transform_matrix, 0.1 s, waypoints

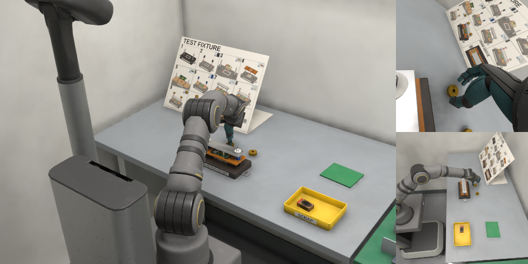R 620 255 35, 0 0 -100, 81 59 0, 38, tips 12 14 104, 20 65 105, 6 64 105. Base. Camera -611 -636 952, 66 56 -50, 62 -78 -5
matrix: -0.592 0.806 0.002 0.620 0.806 0.592 0.000 0.255 -0.001 0.001 -1.000 0.035; gripper: 0.038; thumb: 0.012 0.014 0.104; index: 0.020 0.065 0.105; middle: 0.006 0.064 0.105
base: 0.000 0.000 0.000

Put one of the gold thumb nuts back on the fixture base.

matrix: -0.592 0.806 0.002 0.620 0.806 0.592 0.000 0.255 -0.001 0.001 -1.000 0.021; gripper: 0.034; thumb: 0.013 0.017 0.104; index: 0.020 0.063 0.105; middle: 0.006 0.063 0.105
base: 0.001 0.001 0.001
